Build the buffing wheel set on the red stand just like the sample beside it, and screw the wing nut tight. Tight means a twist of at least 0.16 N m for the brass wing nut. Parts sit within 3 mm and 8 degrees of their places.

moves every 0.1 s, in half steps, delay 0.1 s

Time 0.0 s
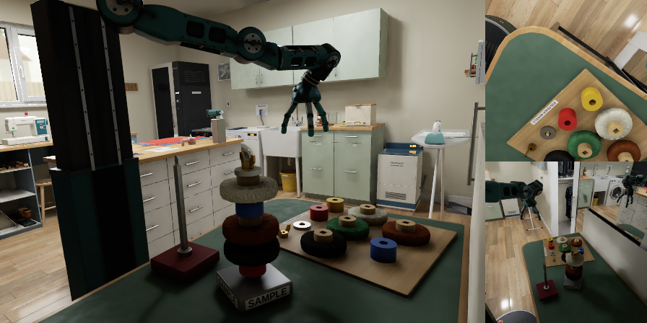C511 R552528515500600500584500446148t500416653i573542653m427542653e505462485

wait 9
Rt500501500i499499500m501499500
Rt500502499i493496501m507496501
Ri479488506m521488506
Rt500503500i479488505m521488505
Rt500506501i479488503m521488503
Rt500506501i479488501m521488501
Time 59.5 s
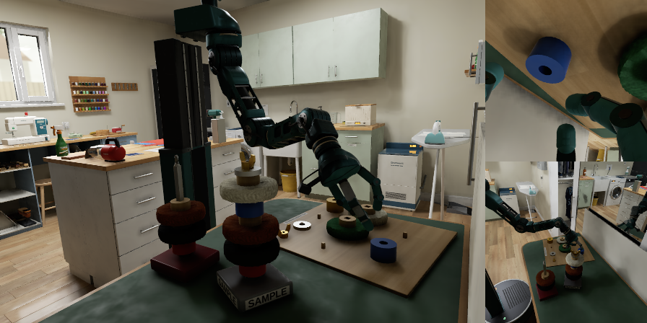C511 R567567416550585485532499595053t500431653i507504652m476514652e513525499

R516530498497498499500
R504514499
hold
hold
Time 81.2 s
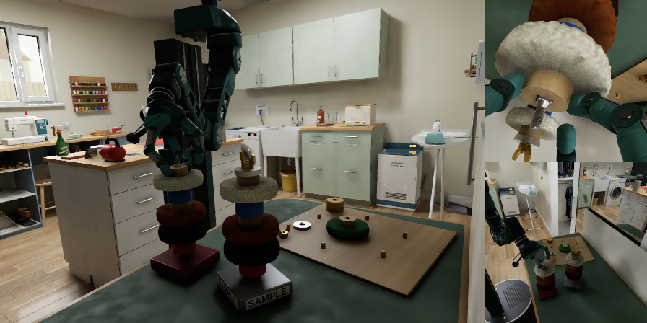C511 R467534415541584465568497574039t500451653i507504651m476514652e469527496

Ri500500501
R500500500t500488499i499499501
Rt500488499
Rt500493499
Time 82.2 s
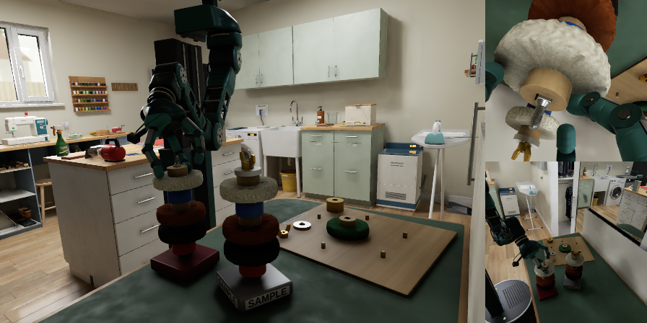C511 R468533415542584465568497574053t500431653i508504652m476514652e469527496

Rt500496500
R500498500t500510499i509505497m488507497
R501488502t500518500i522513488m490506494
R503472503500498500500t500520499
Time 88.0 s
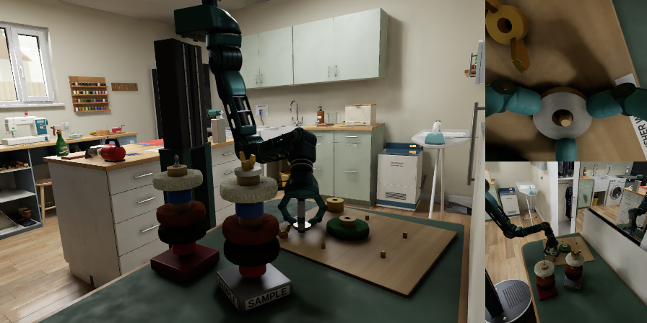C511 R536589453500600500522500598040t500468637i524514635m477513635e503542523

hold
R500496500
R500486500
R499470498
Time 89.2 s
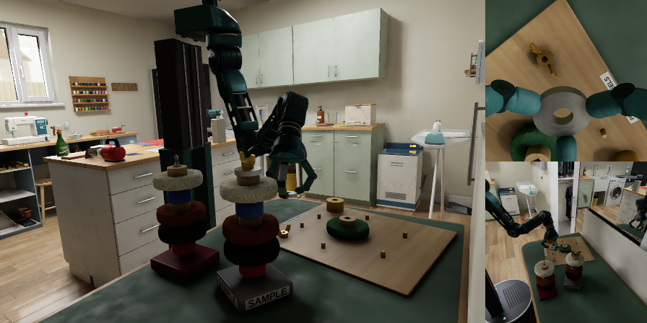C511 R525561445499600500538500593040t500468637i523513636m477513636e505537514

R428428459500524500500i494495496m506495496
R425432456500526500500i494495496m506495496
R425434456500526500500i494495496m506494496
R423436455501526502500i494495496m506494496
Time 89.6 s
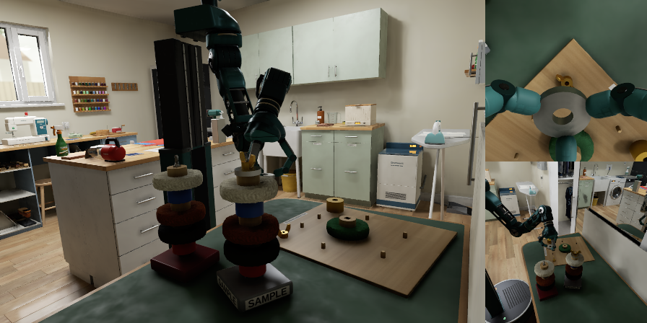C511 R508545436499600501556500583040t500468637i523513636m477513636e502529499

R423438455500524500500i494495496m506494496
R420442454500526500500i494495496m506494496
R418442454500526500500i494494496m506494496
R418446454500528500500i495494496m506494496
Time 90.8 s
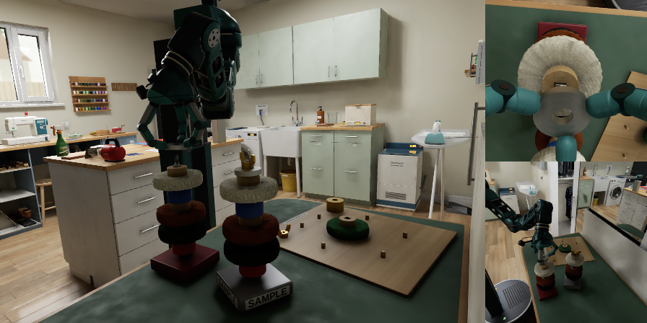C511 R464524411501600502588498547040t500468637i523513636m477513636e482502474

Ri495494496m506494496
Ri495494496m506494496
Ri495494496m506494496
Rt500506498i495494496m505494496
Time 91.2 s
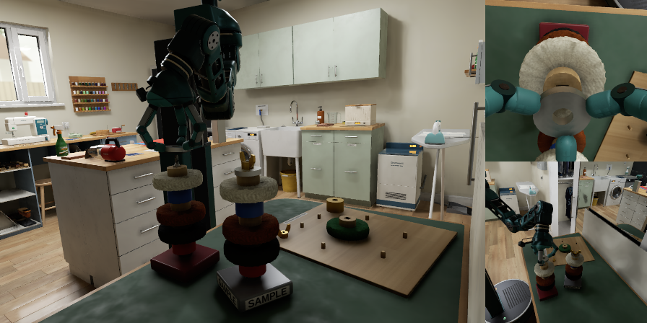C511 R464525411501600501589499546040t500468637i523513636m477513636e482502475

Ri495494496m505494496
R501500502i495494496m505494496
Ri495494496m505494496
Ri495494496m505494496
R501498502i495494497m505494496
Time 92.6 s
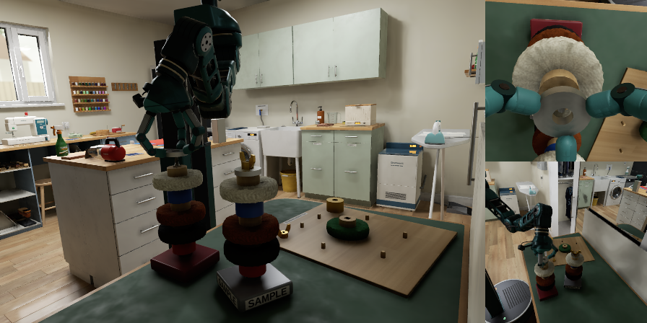C511 R464528411508600505588491546040t500469637i523513636m477513636e479501474

R501524502i495494496m505493496
R501516502i496494496m505493496
R500510500i496494496m505493496
Ri496494496m505493496
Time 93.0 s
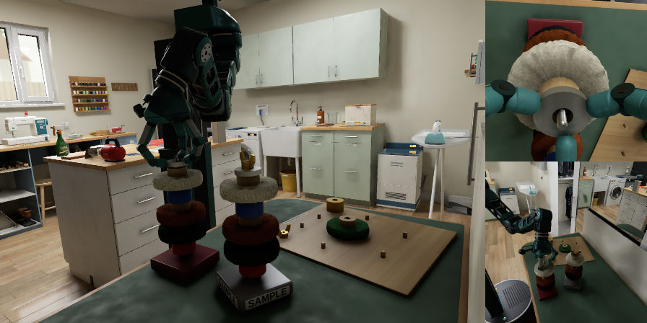C511 R464533411509600505589490545040t500469637i523513636m477513636e479503475

R500500500i496494496m505493496
Ri496493496m505493496
Ri496493497m505493496
Ri496493497m505493496
Rt500503499i498497498m502496498
Rt500500499i500500499m501500500
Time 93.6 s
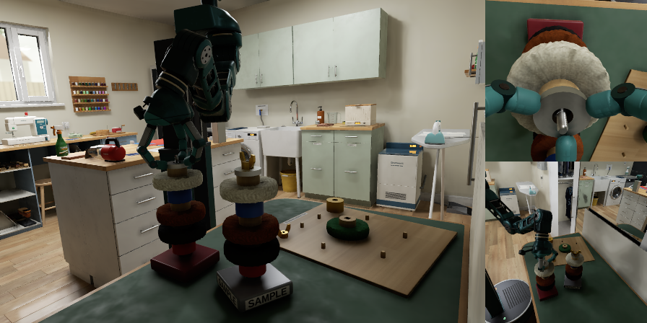C511 R464534411509600505589490545040t500469637i523513636m477513636e479504476

Rt500499500i501501500m499500500
Rt500499502i502501500m498501500
Rt500498505m497501500
Ri503502501m497502500
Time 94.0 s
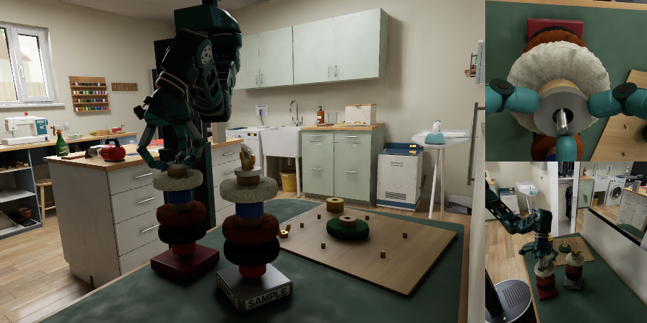C511 R464533411509600505589490545043t500467638i525514635m476514636e479504476

Rt500495506i506504506m493504506
Rt500498502
Rt500499500i504502505
Ri502501502
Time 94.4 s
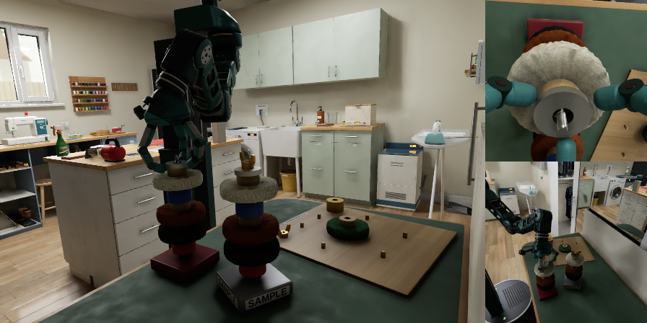C511 R464534411509600505589490545055t500463643i531518641m469518641e479504476

hold
hold
R500498500
hold
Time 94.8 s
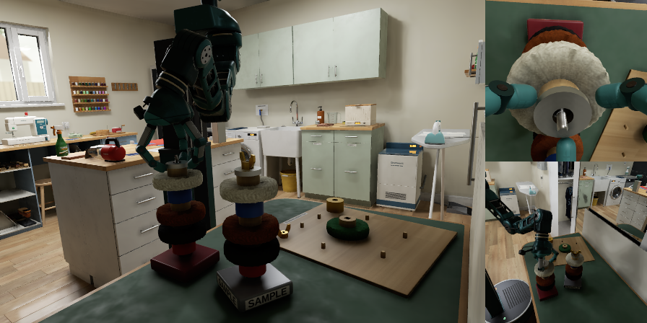C511 R464534411509600505589490545056t500464642i531518642m469518642e479504476

hold
hold
R500490500t500501499i499499500m501499500
R503478501t500504498i495497498m505497498
R507462502500496500500t500501499i499499499m501499499
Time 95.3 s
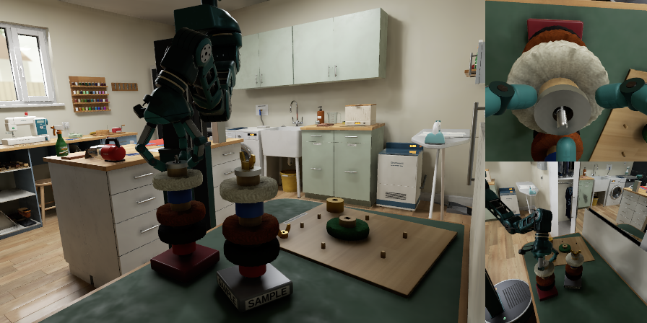C511 R464532411509600505589490545055t500464642i531518642m469518642e479503475

R515452505500494500500t500503499i496498499m504498499
R537458513498486501500t500505498i494497498m506497498
R561476524497480503500t500506497i493496497m507496497
R579508534497472503500t500497500i503502500m496502500
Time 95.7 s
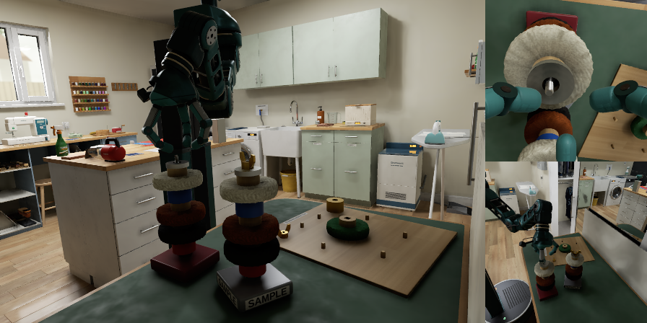C511 R471524414507600504584492553040t500470639i524514639m476514639e483503475

R587532537497470503500t500495501i506503501
R587554542499470503500
R584562540499470503500t500499500
R580568540501470502500t500500499i501501500
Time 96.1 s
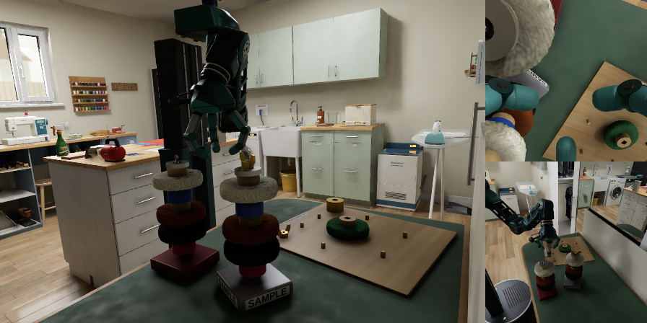C511 R487531421504600503573495568052t500465640i529517640m470517640e491512481

R577572539501472502500
R573574538499472503500
R572576537499472503500t500499501
R569578535498472501500
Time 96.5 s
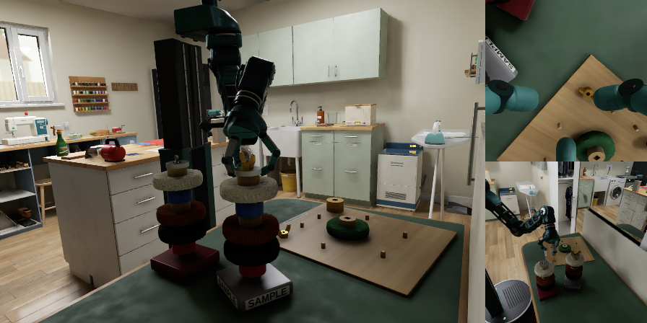C511 R502546429501600503557496582052t500466639i530517640m470517640e498524492

R567580534498474501500
R562586534496474501500
R557588532496474500500
R546588525496478500500
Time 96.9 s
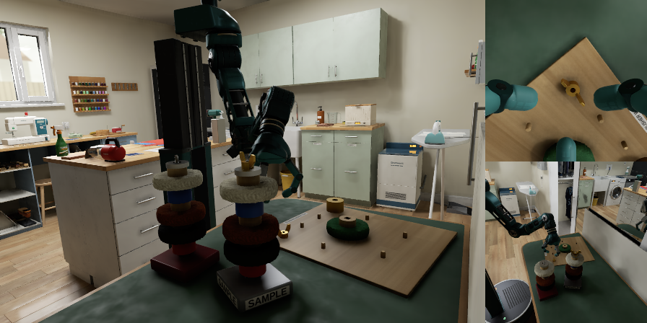C511 R516563435499600502541498591053t500465640i530517640m470517640e502533504

R533580519497482499500
R520560512497490499500
R508536505499496498500
R503516501499498498500
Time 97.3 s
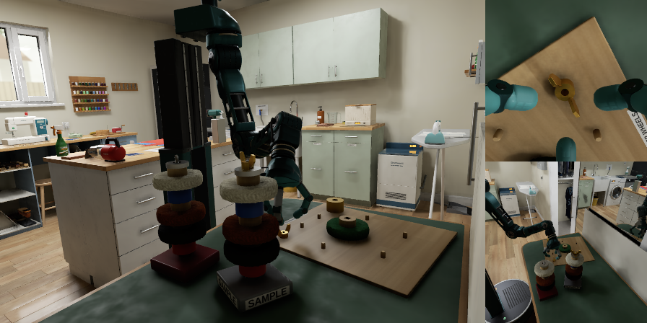C511 R522578439500600500531500595053t500465640i530517640m470517640e502538513

hold
hold
hold
R500506500t500503497i498499496m502499496
R499514498t500506496i496498496m504498496
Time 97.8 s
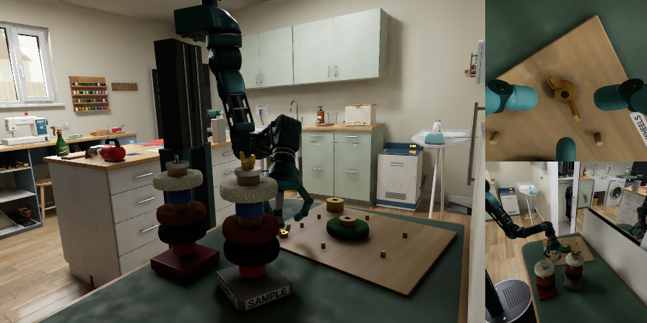C511 R522579439500600500530500595053t500465640i530517640m470517640e501538514

R499526498t500505497i496498497m504498497
R498534501m503498499
R499536503i498499500m502499500
R499532503t500501500
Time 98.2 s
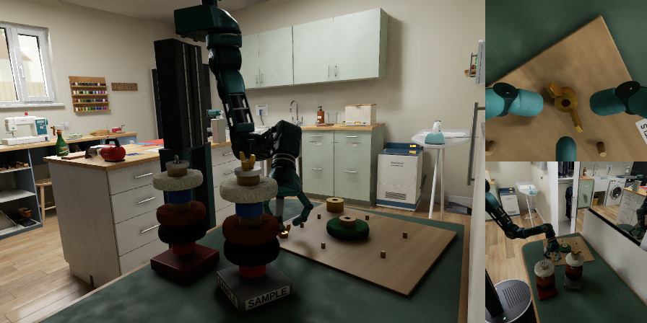C511 R522583439500600500530500595043t500470636i526515636m474515636e501539515

R500520500t500499501i497498499m503498499
R500512500t500501500i499500500m501500500
hold
R500502500
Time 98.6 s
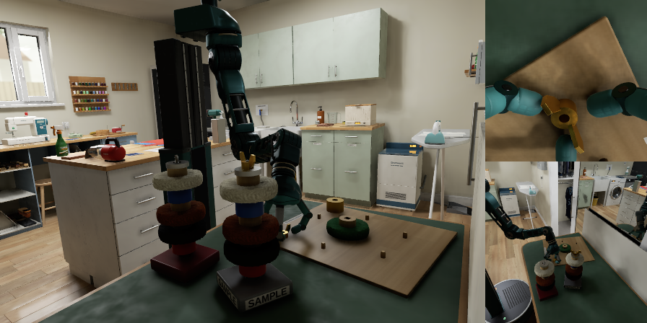C511 R522588439500600500530500595040t500471637i524514636m476514636e500539516

hold
hold
Rt500505500i496498500m504498500
hold
Rt500504500i496498500m504498500
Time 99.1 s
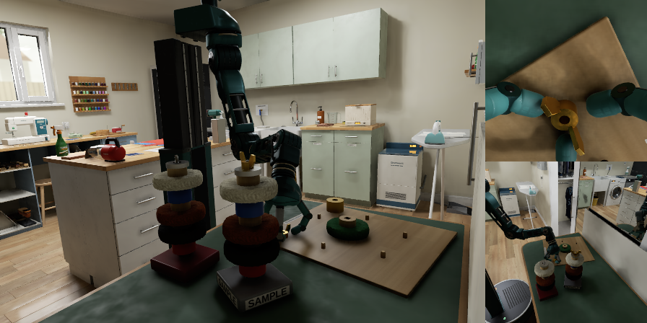C511 R522588439500600500530500595036t500474637i523513636m477513636e500539515

Rt500503500i496498500m504498500
Rt500503500i496498500m504498500
Rt500503500i496498500m504498500
Rt500504500i496498500m504498500
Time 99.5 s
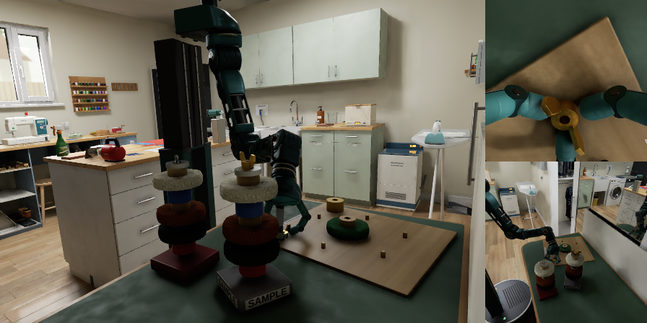C511 R522588439500600500530500595026t500478637i518510636m482510636e500539515

Rt500504500i496498500m504498500
Rt500504500i496498500m504498500
Rt500504500i500500499m504498500
Rt500501499i497498498m502499499
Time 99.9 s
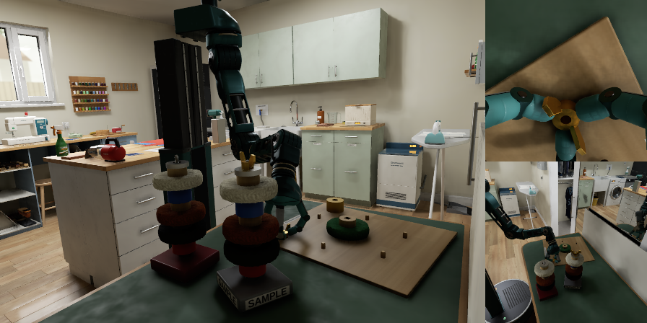C511 R522588439500600500530500595018t500482637i516509637m486508637e500539515

Rt500504496i492496494m506497495
Rt500507494i488493492m509495492
Ri488493492m510495492
Rm509495493
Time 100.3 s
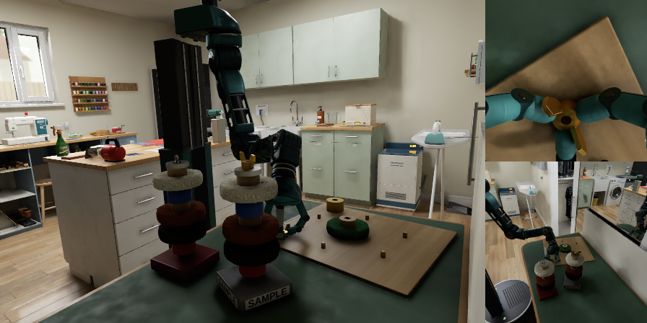C511 R522588439500600500530500595017t500483636i515509636m487508635e500539515

Rm509495494
hold
hold
R500494500
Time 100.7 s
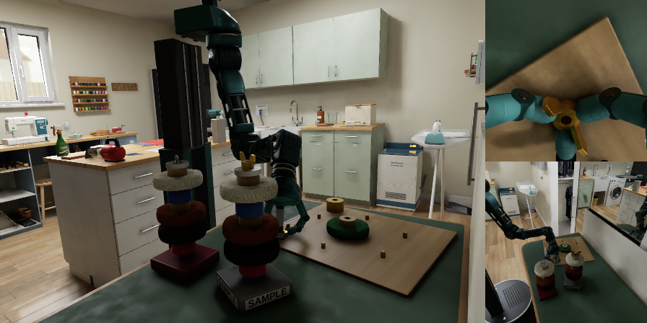C511 R522588439500600500530500595017t500483636i515509636m487508635e500539515

R500482500e502482499
R500464500e502464499
R500450500e502452499
R500446500e502452499
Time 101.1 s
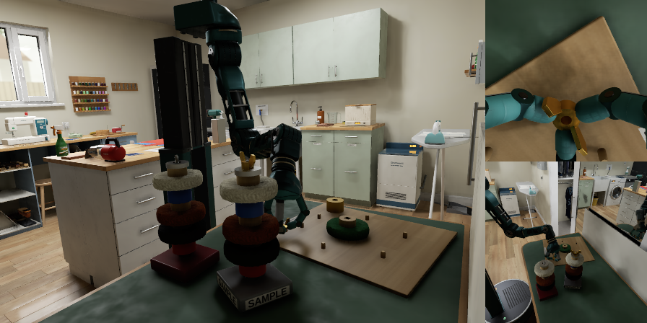C511 R522582439500600500530500595017t500483636i515509636m487508635e500533515

R500448500e502454499
R500458500e500456500
R500476500e501464502
hold
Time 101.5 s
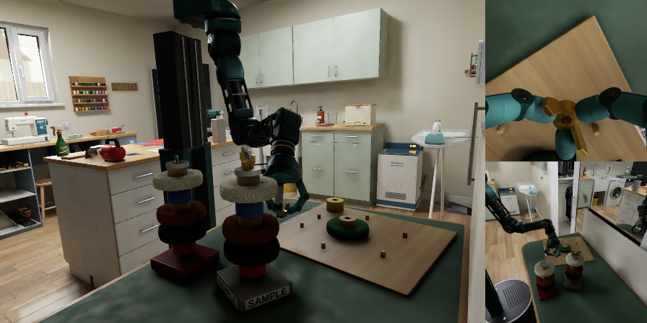C511 R522574439500600500530500595017t500483636i515509636m487508635e501526515

hold
hold
hold
hold
R493486494500502500500
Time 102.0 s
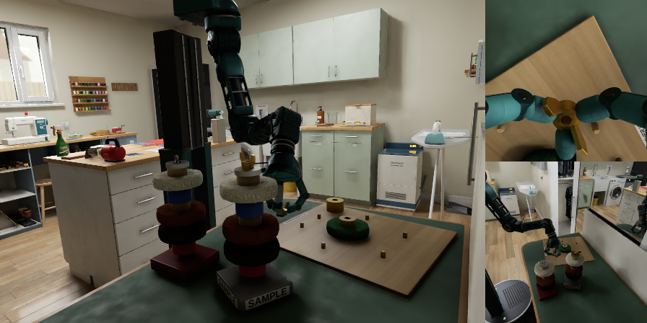C511 R522574439500600500530500595017t500483636i515509636m487508635e500524515

R482470486
R465448475501506502500
R448432466501510502500
R437420460501512502500
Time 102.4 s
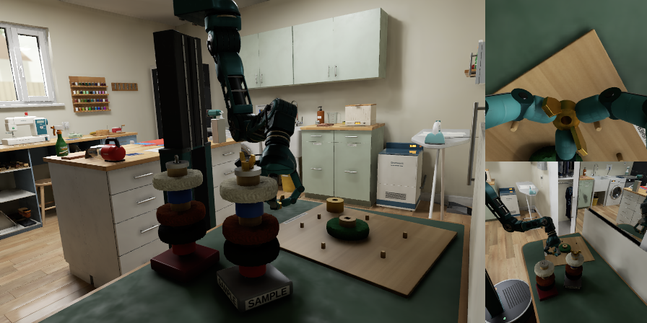C511 R515564434499600500534500594017t500483636i515509636m487508635e499522511

R431418460501514502500
R427418460501514502500
R423422461501516502500
R421422462501516502500
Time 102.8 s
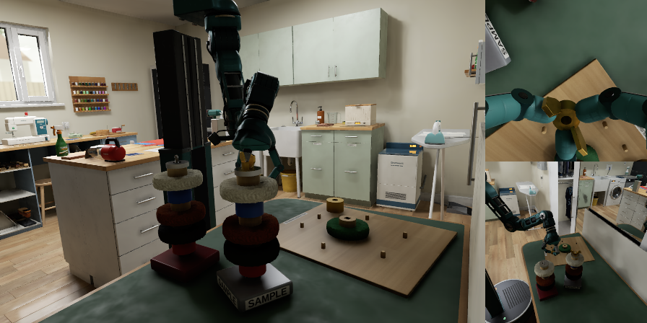C511 R503550427499600501542500591017t500483636i515509636m487508635e497518504

R419426463501516502500
R417426463501518502500
R415430464501518502500i489492492m509496494
R413432463501520502500i489492492m509496494
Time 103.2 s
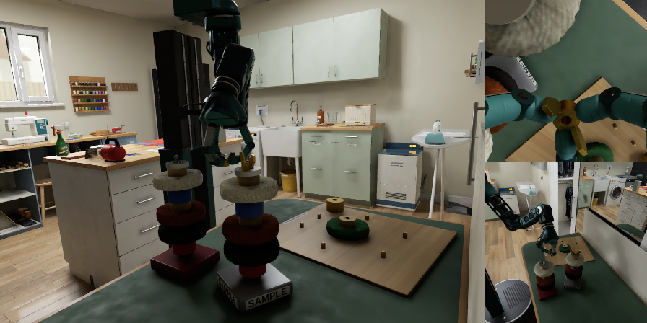C511 R484533419498600501554500584017t500483636i515509636m487508635e490508490

R413438463501522502500i489492492m509496494
R419456467501522502500i489492492m509496494
R432478473500520500500i489492492m509496494
R455498483500514500500i489492492m509496494
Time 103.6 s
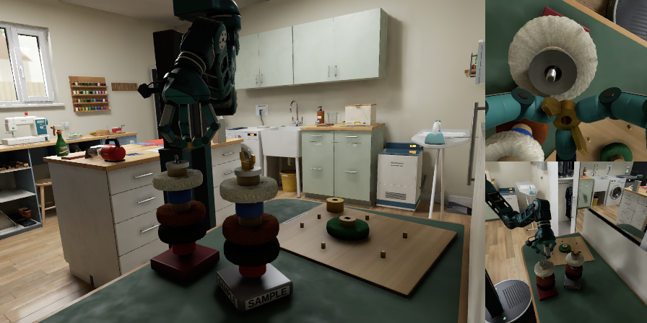C511 R467524412498600503566499575017t500483636i515509636m487508635e482498481

R477506492500508500500i489492492m509496494
R493508498i489492492m509496494
Ri489492492m509496494
Ri489492492m509496494
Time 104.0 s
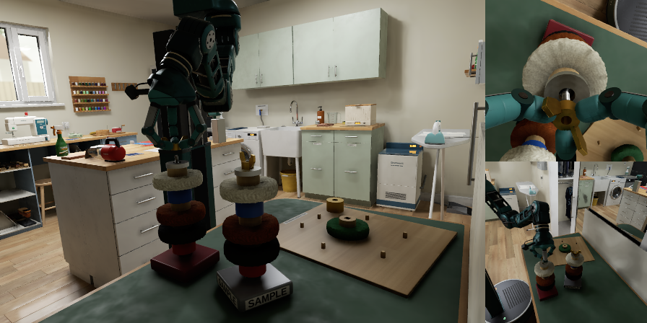C511 R464525411498600503569499572017t500483636i515509636m487508635e481497481

Ri489492492m509496494
Ri489492492m509497494
R500502500498500501500i489492492m509497494
R500504500497500499500i489492491m509497494
R500508500497500499500i488492491m509497494
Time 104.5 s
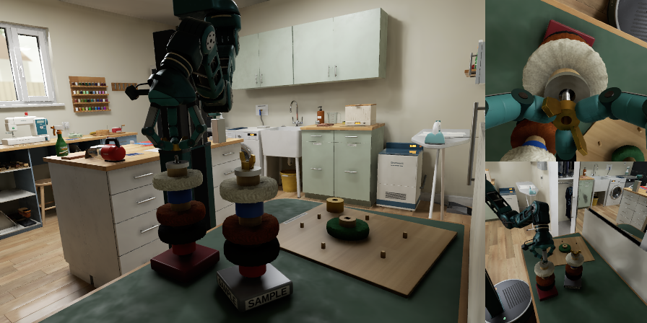C511 R464525411498600502569500572017t500483636i515509636m487508635e481497481

R498512501496500500500i488491491m509497494
R498512501i489492492m509497494
R500510500i489492492m509497494
R500506500i489492492m509497494
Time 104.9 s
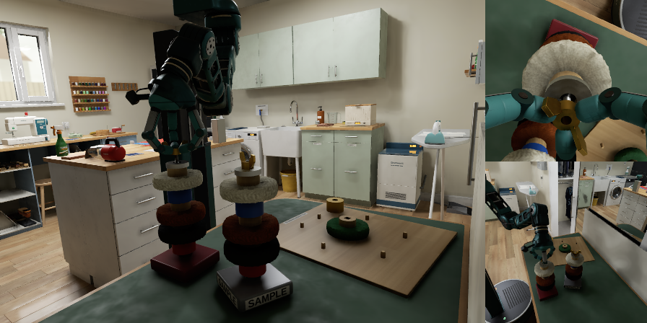C511 R463527411498600500569501572017t500483636i515509636m487508635e480499482

R501506502t500506496i489491491m509497494
Ri489492492m509497494
Ri489492492m509497494
Ri489491491m509497494
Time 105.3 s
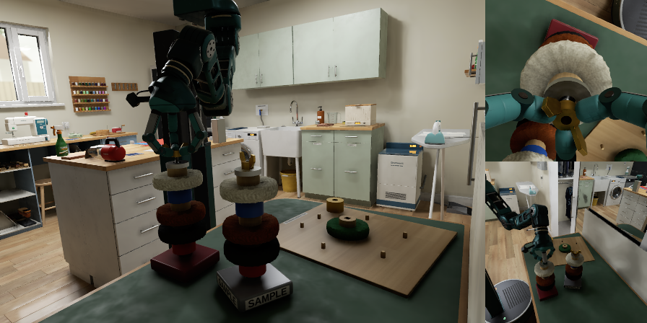C511 R464528411499600500569501572017t500483636i515509636m487508635e480500483

Ri489491491m509497494
Ri489491491m509497494
R500500500i489492491m509497494
R500504500i489492491m509497494
R500506500i489491491m509497494
R500508500498500501500i489491491m509497494
R500508500i489491491m509497494
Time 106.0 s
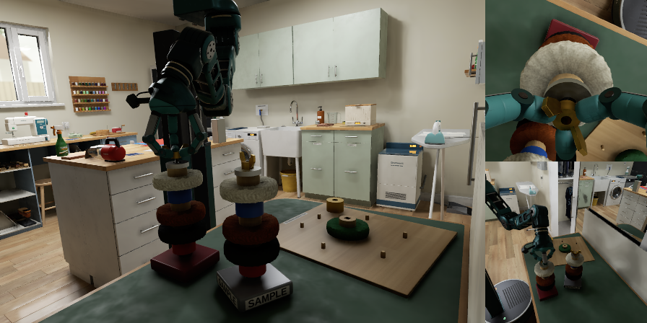C511 R464529411499600500569501572017t500483636i515509636m487508635e480500483

R500506500498502501500i489491491m509497494
R500502500500520500500i489491492m509497495
R500500500500538500500i489491492m509497495
R500500500500548500500i489491492m509497495
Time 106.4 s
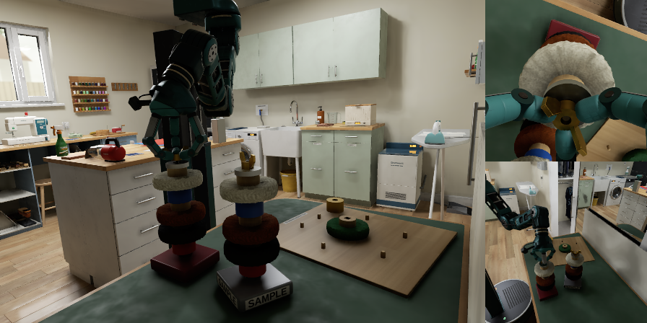C511 R464530411498600499575502566017t500483636i515509636m487508635e481500483

R500500500500546500500i489491492m509497495
R500500500500530500500i489491492m509497495
Ri489491492m509497495
Ri489491492m509498495
